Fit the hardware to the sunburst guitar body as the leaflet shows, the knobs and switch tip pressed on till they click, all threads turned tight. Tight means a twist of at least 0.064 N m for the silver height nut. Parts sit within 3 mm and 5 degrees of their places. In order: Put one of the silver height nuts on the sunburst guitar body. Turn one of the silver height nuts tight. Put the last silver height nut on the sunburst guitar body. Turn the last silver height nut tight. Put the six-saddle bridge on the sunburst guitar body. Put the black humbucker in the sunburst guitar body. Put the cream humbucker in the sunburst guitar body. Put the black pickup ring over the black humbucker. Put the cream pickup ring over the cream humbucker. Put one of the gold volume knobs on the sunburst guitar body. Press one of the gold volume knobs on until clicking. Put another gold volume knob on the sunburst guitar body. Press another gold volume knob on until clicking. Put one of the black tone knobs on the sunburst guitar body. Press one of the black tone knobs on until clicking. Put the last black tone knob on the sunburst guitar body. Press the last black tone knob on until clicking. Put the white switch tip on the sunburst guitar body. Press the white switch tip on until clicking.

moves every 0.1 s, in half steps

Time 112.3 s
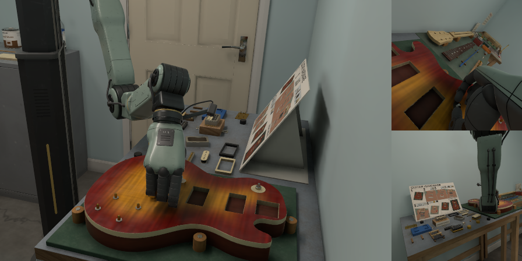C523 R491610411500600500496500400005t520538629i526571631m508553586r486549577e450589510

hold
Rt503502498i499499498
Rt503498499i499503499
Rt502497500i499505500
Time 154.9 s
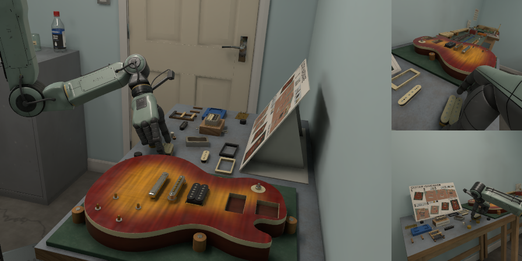C523 R481616493541591495490500401053t519507649i520606650m508553590r486549580e375590511

R503506500
hold
R500500500
Rt500501500i500499500
Rt500505500i500495500
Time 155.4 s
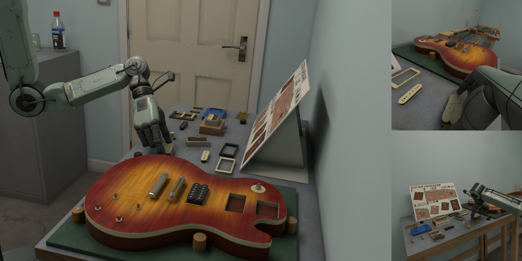C523 R481618493541591495490500401052t519508649i520605650m508553590r486549580e375590511

hold
Ri500495500
Rt500504500i500495500
Rt500504500i500495500
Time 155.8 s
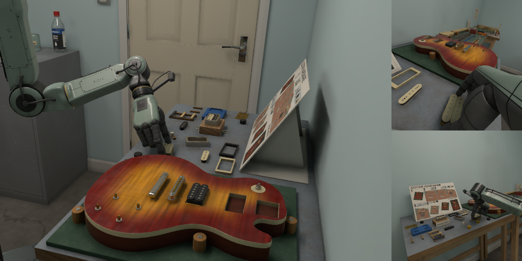C523 R481618493541591495490500401045t520512649i520599650m508553590r486549580e375590511

Rt500504500i500495500
hold
Rt501511499i501489499m500500497r500500497
Rt501518498i502483498m500499496
Rt501520498i502481498r500500496
Rt501521498i502479498m500500496r500500497
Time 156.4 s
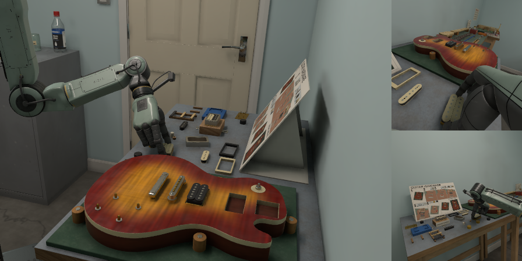C523 R481618493541591495490500401041t520514649i520597650m508552586r486549576e375590511

Rm500500496r500500497
Rm500500496r500500497
Ri502480497m500500496r500501497
R500498500
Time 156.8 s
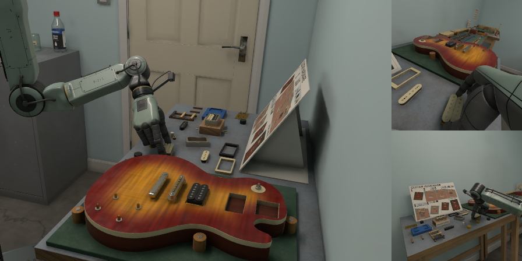C523 R481618493541591495490500401041t519514649i520596650m508552581r486549573e375590511

R496492499m500500496r500501497
R491482499
R487466494m500501497r500501497
R489450480499502502500
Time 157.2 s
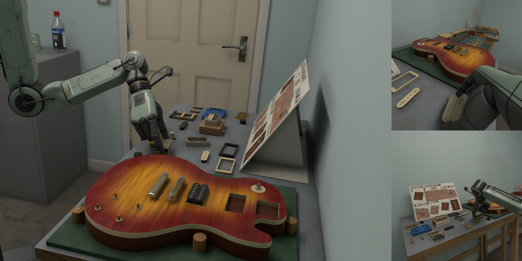C523 R479612492541591495490499401041t519514649i520596650m508553577r486550569e375590511

R501440457498504503500
R519438435497506505500m500501499r500501499
R537444416494508505500
R551454404492508504500
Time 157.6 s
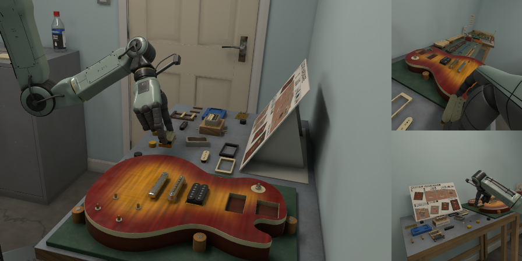C523 R483600479538592492486497401042t519514649i520596650m508554576r486551568e385589511

R559464397493508503500
R563470398493510500500
R566478397494510498500
R569484397495508497500
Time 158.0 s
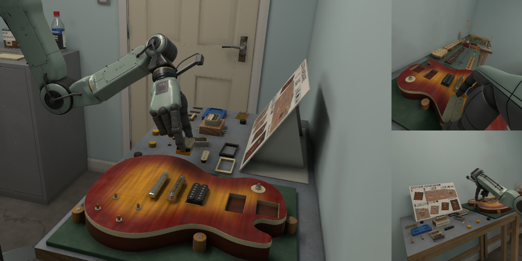C523 R497594455536592486479493402042t519514649i520596650m508554576r486552568e402584505

R571490396496508495500
R570496398496506495500
R568500401501504496500
R566504404505502493500
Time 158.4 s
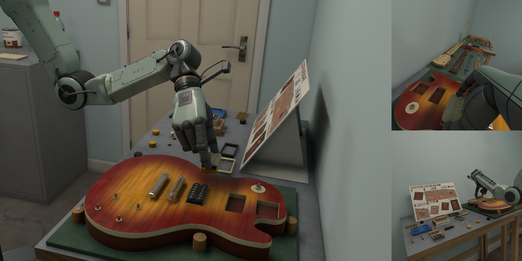C523 R514593430538591484475494403042t519514649i520596650m508554576r486552568e418577495

R561510411506502495500
R553518422506500495500
R539526442505500496500
R525530461504500498500
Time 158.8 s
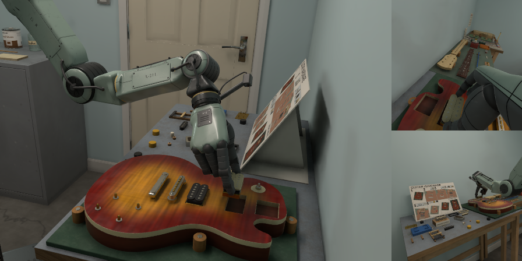C523 R524598414540591489474499403042t519514649i520596650m508554576r486552568e428568485

R516526482
R506520495
hold
hold
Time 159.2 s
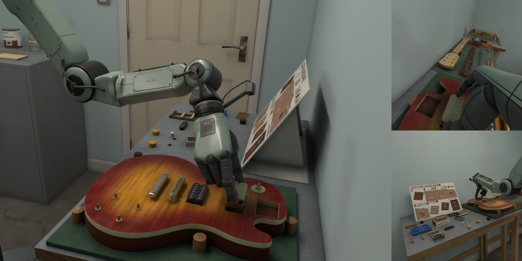C523 R525601412540591489474500403042t519514649i520596650m508554576r486552568e429566484

hold
R500500500
R500502500
R500504500501500498500
R498508499501502498500
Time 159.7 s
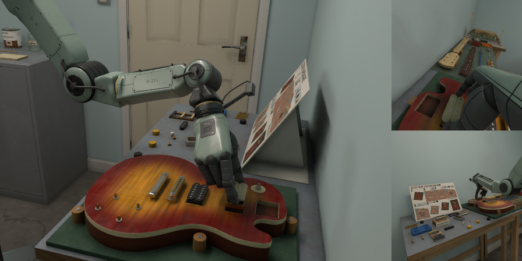C523 R525602412541591489474500403042t519514649i520596650m508554576r486552568e429567484

R497510498
R498510499t503521497
R500510500
R500508500
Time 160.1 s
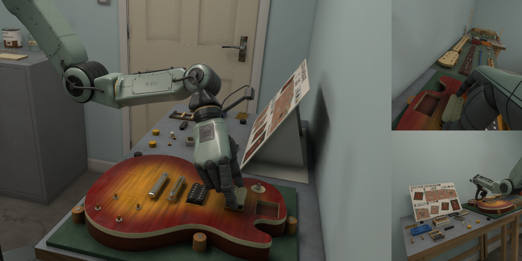C523 R525604412541591489473500404042t520514649i520596650m508554576r486552568e428567484

R499508502
R499510502
R500510500
R500504500
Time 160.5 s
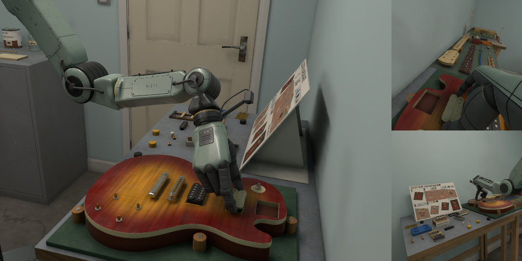C523 R525606412541591489473500404042t520514649i520596650m508554576r486552568e428567484

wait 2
R500502500t500515499i501486499
R500500500t500504500i500496500
R500498500t500499500i500501500
hold
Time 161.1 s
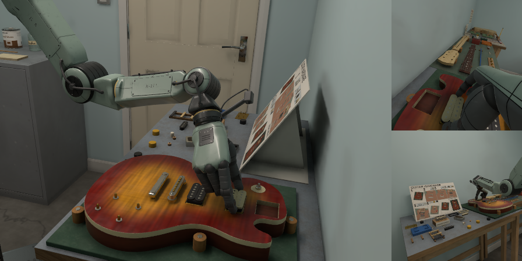C523 R525606412541591489474500404044t520513649i520597650m508554576r486552568e428567484

Ri500501500
Rt500499500i500501500
Rt500497500i500503500
Rt500493500i500507500m500499504r500498504
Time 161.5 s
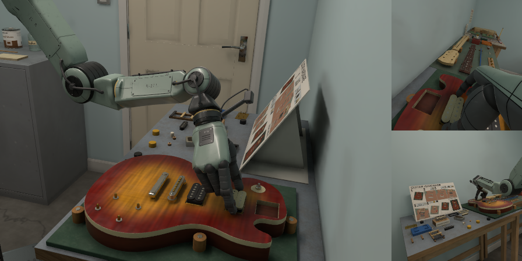C523 R525606412541591489473500404048t520510649i520600650m508554576r486551568e428567484

Rt499495500m500498508r500499506
Rm500498509r500499506
Rt499500500m500499508r500499507
Rm500500506r500499506
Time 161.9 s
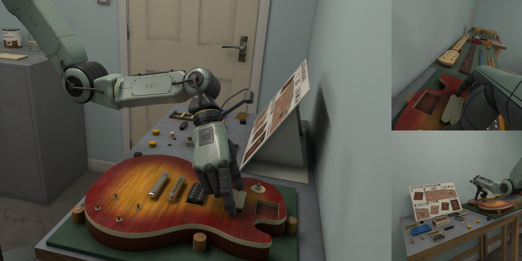C523 R525606412541591489473500404053t519506649i520605650m508552586r486549576e428567484

Rr500499505
hold
hold
R500492500
R501482506500498500500t500498500i500502500m500500501
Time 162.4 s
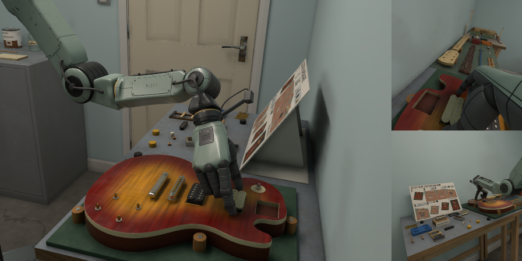C523 R525605412541591489474500404053t519507649i520605650m508552589r486549580e428567484

R502472518499490502500t500495500i500506500
R501468533495482504500t500491500i500509500
R503470554488468506500i500508500
R505480572483456507500
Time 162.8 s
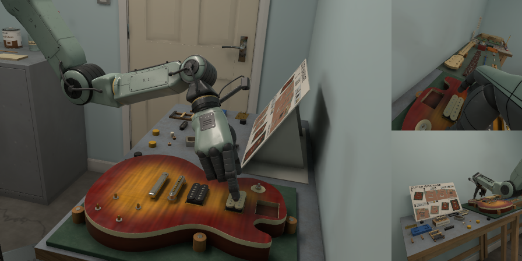C523 R526599419540591491488495401065t519499649i519614650m508552590r486549580e425570487

R506488581477448508500
R505494580473444508500
R506496575471442506500
R505498570469442505500
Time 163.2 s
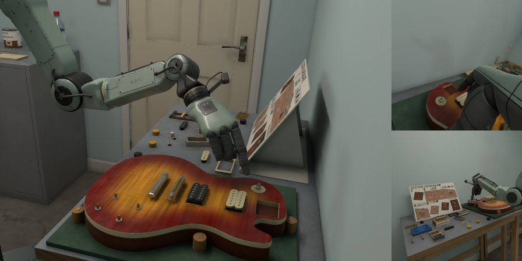C523 R527597437538592488530476408068t519497649i519616650m508552590r486549580e414578495

R504500564472442505500
R504500560477442505500
R505500555480442508500
R505502552481442506500
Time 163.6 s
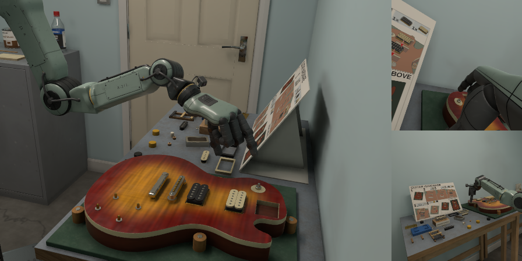C523 R528596450538592487568463436068t519497649i519616650m508552590r486549580e405583499

R504502550481444506500
R502502548483444507500
R504504550483444507500
R504504550481444506500
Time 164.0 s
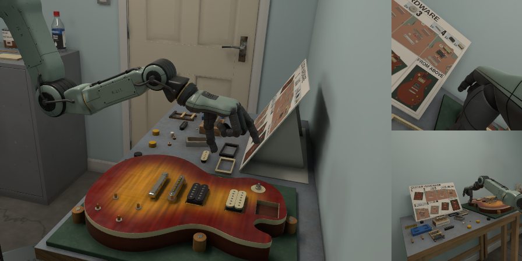C523 R529597462538592489589461477067t519497649i519616650m508552590r486549580e402584498

R504504550481442506500
R505506552483440507500
R505508555484438508500
R505506555485438511500
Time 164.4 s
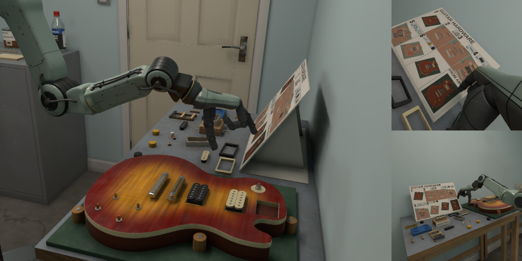C523 R530598472538592491592464519067t519497649i519616650m508552590r486549580e406582496

R508508555486438517500
R508510557488438521500
R509510560491440526500
R510512561495442528500
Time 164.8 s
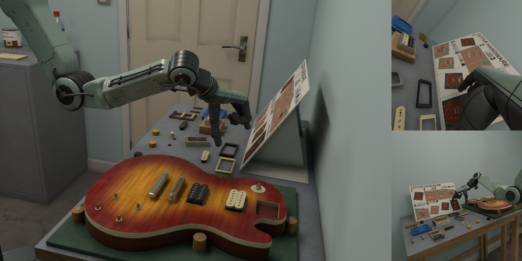C523 R531600485528596496576480562067t519497649i519615650m508552590r486549580e420575492

R510516561495444528500
R509520560496450527500
R508524555497456525500
R506530546498466520500
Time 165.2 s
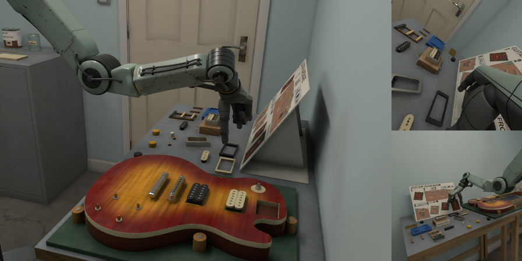C523 R532605500507600500543497590067t519497649i519615650m508552590r486549580e438561492

R505532535500474514500
R501528520500486507500
R500518507500496503500
R499510502
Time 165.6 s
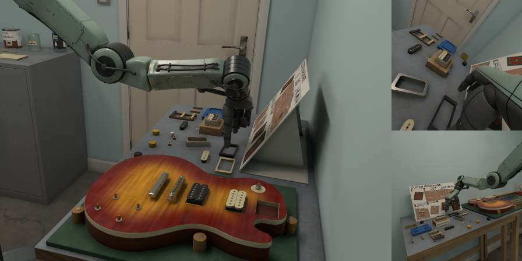C523 R533612505499600500531500595067t519497649i519615650m508552590r486549580e444555493

hold
hold
R500512500
R498524499
